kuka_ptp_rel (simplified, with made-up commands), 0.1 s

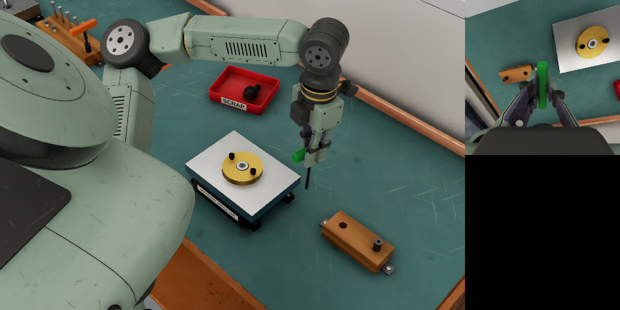R joints -35 115 67 109 58 101 -54, 579 -187 222, 0 -1 -100, 48 88 -1, 14. Torso joints 574. Base. Camera -151 -450 1006, 60 36 -72, 51 -86 -1

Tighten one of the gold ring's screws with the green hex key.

PTP_REL {A1 -2.46, A2 0.59, A3 -0.22, A4 0.88, A5 -0.61, A6 -0.66, A7 -10.17}
GRIP(0.0)
